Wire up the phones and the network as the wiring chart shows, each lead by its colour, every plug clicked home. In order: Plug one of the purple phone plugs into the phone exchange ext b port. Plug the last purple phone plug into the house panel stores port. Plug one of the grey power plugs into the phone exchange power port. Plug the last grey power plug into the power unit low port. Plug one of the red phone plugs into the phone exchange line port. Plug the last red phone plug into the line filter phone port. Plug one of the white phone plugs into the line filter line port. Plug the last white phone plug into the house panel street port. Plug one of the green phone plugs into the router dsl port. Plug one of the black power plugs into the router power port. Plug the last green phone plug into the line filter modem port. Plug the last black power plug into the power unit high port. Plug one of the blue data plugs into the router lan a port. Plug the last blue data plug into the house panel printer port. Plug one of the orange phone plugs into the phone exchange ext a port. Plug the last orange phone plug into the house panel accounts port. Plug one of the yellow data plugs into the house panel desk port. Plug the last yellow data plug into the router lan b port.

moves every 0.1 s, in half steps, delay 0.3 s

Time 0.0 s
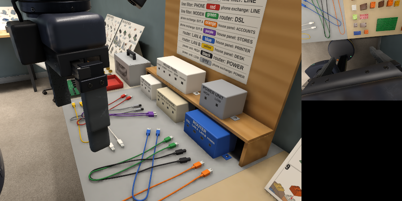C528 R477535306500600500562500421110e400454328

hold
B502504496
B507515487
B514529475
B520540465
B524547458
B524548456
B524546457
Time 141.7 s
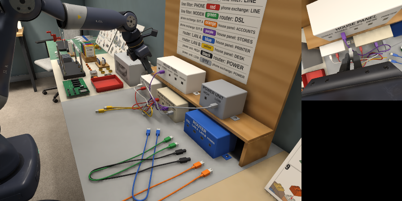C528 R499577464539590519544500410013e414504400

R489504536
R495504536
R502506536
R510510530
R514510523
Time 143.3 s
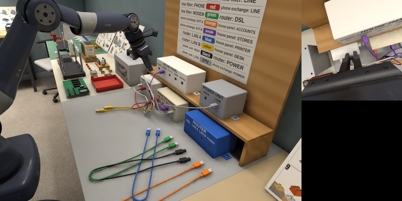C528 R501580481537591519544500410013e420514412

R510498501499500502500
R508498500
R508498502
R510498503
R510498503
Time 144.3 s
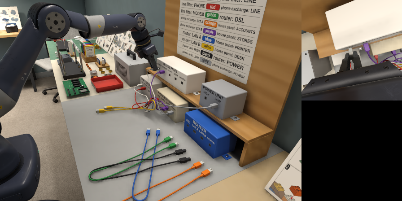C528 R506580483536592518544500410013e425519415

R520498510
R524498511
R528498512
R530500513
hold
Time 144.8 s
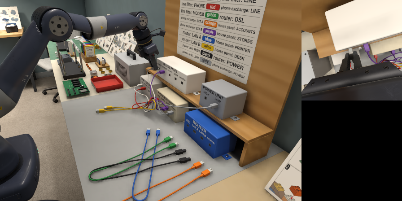C528 R506580484533593516544500410013e427521416

hold
hold
R522504511
R519504508
R515504506
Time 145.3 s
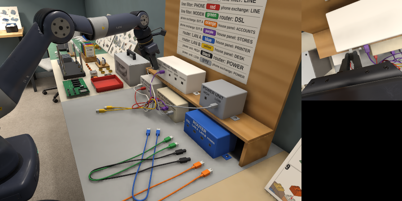C528 R507579484533593516545500411013e428523417

R510504503
R508504502
hold
R508502502
hold
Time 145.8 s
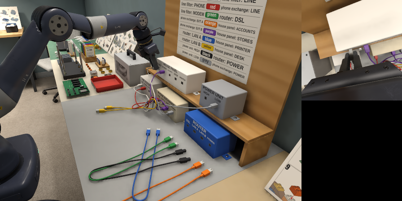C528 R507580484535592517544500410013e426521416

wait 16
R504502501
R497502497
R488500492
R486496492503500497500
R489494495505500491500
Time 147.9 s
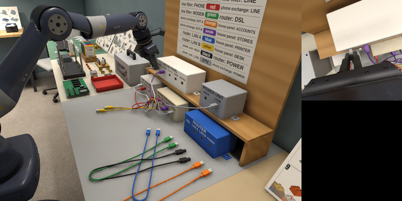C528 R507580484536592518544500410013e425519415

R493496496506500487500
R495498496506500485500
R497498495509500484500
R497498497509500484500
R497498497509502484500
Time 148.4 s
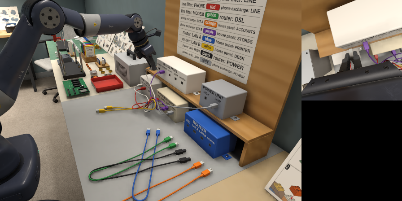C528 R504580483541589521544500410013e421515412

R497498497509500484500
R497498497506500485500
R497496497505500489500
R498498499
hold
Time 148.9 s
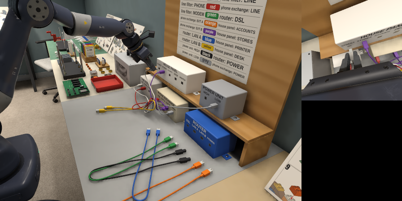C528 R504580482554579527544501410013e416509409

hold
hold
R501498498
R504498499
R506498502501500498500
R506498502
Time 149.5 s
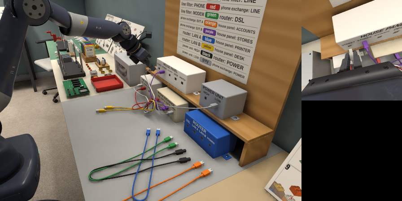C528 R504580482558576529544501410013e415508408

R504498501
R504498499
R504498499
R506498502
R506498502
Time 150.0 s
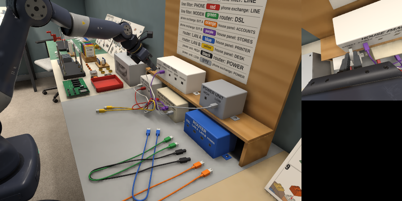C528 R505580483559576529544500410013e416509409

R504498501
R504496501
R504496501
R499498498500500500500
R497496497
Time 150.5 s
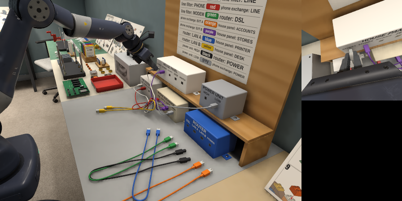C528 R507580484558576529544500410013e417510410

hold
hold
R499496498502500499500
hold
hold
R502496499
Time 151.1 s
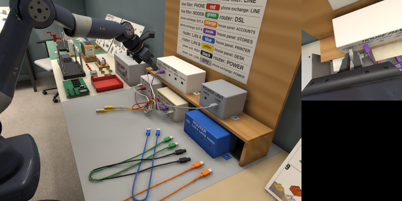C528 R507580484558576529544500410013e417510410

R504496501502502499500
R508496502
R510496503
R510496503
R510496503
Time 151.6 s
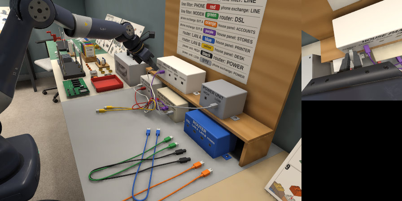C528 R507580484558576529544501410013e417510410

R513496504
R515496505
R517496507
R519496508
R517496507
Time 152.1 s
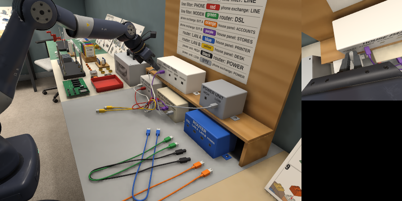C528 R508580485558577529544501410013e418512411

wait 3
R513496504
R510496503
R506496500
R502496499
hold
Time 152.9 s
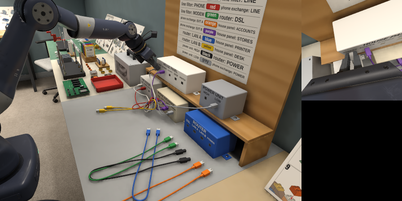C528 R509580485557577529544501410013e419512411

R502496499
hold
hold
R499498498500500500500
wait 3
R499498498500500500512
hold
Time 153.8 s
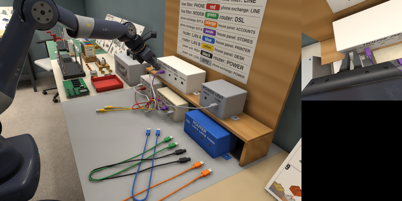C528 R509580485558576529544501410013e419512411

hold
hold
R497496497
R490480493501500498500
R482462484
R479454458499498502500
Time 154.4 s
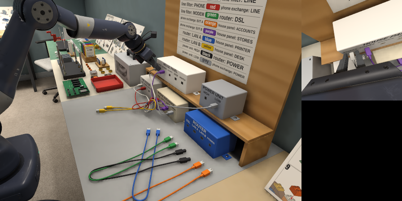C528 R509580485558576529544501410025e419512411

R483458430498496506500
R496474407498496508500
R510492397495494511497
R516502390493494510497
R516506390493494510497
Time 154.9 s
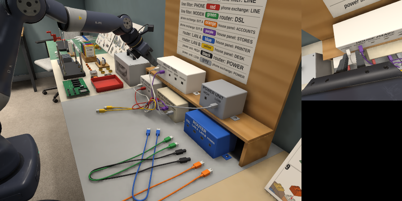C528 R505572477557577530545501411025e413505403

R516510390495494511500
R517512392495494511495
R515512392493494510500
R515512392493492510495
R516514390493492510500
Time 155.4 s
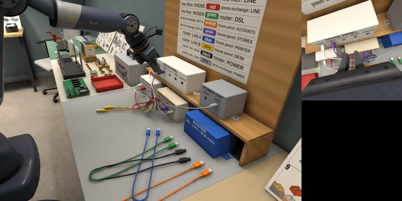C528 R509572448548583529550501414019e412500390

R516516390493494510500
R515516394493494510500
R516518396493494510493
R513542414493496508500
R509570436494498505500
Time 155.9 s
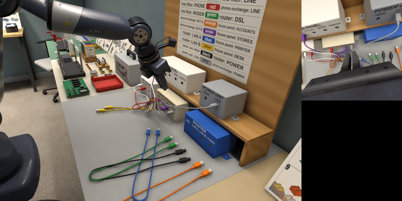C528 R514577418537589526556501417007e415499380

R503588468498498501500
R501592490
R499576498
R498546499
R498524499
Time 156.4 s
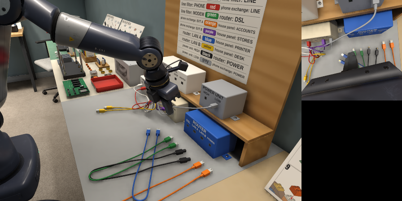C528 R517591398531592523559501419000e423503375

hold
hold
hold
hold
hold
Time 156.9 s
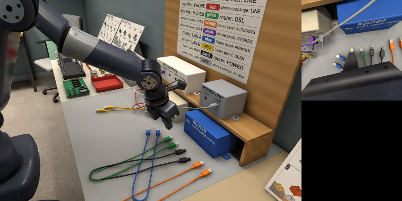C528 R517603398531592523559501419000e428506375

R499498502
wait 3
R497510497
R495522496
R493532496499500502500
R493534496
R497528497
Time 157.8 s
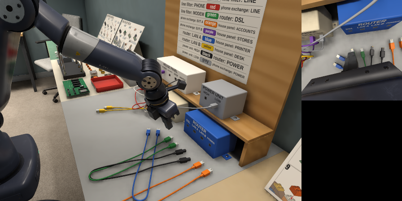C528 R517605398531592523559500419000e429507376

R497522497500500500525
R498512499
hold
R498498499
hold
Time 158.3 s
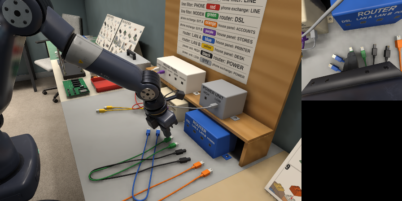C528 R516612398530593523559501419003e432509376

hold
hold
R500506500
R500512500
R498514499
R498510499
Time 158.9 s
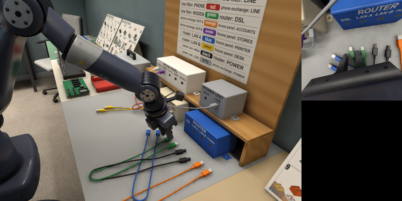C528 R516613398530593523559501419025e432509376

hold
R498500499
R499500498501500498475
hold
R500498500500500500500
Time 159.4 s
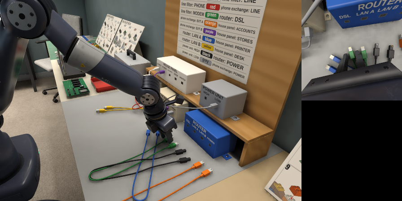C528 R516616398530593523559501419025e433510376

hold
hold
hold
hold
hold
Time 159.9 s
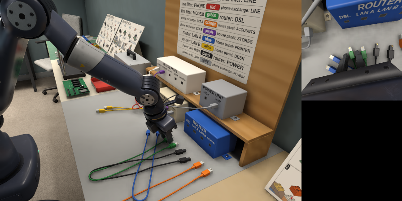C528 R516616398530593523559501419018e433510376

hold
hold
R498478499
R498454499
R499434498
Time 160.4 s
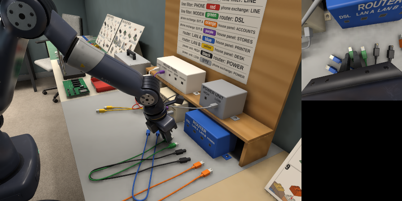C528 R516616398530593523559501419013e433510376

R498424499
R500418500
R500420500
R498416499500502500500
R494422498501506498500
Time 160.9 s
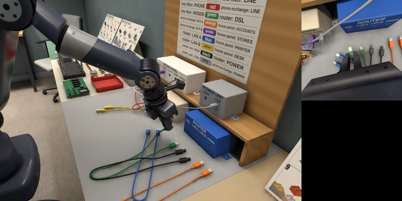C528 R516601398530592523559500419013e427505375

R485452495503516497500
R480492496504526495500
R495528503504522495500
R512550508501512498500
R524560511500506500500
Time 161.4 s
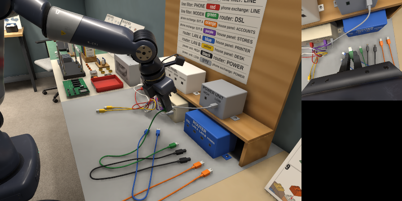C528 R514584397534592521552501415013e418500374

R528556512
R527554514
R527552514
R524544511
R519536508
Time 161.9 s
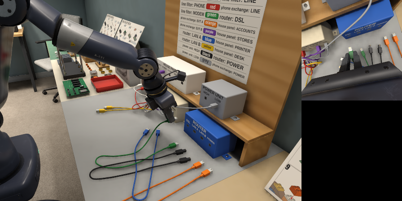C528 R519598400537591519544501410013e424503376

R509518505
hold
hold
hold
hold
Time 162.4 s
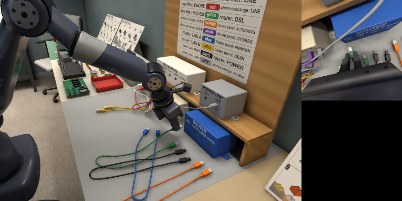C528 R524607403537591519544501410013e432509379

R502498499
R508498500501500498500
R510500501
R510498501501500498500
R510498501
R510498501501498498500
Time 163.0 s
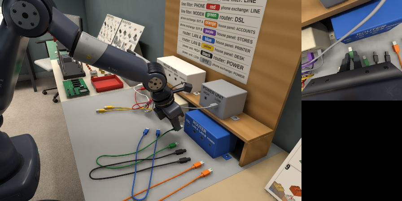C528 R525607403538591519544501410013e433510379

R508498502
R508498502501500498500
R509498505
R509498505
R507498504
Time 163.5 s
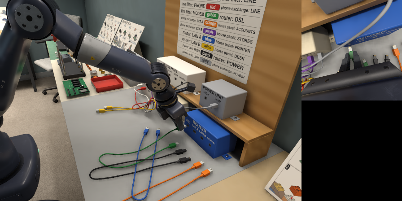C528 R528607404539590520545500411013e434511379

R507498504
R509498505
R511496505
R511496505
R511496505
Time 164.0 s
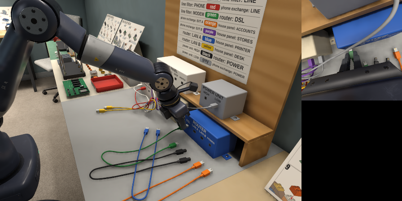C528 R530607405538590519545500411013e436513380

R513496506
R517496507
R519496508
R519498508
R515498506
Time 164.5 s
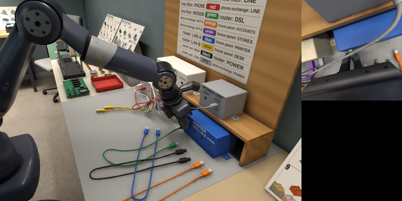C528 R532607406537591519545500411013e438514381

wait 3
R511498505
R506498502
R502498501
R498498499
R496496499
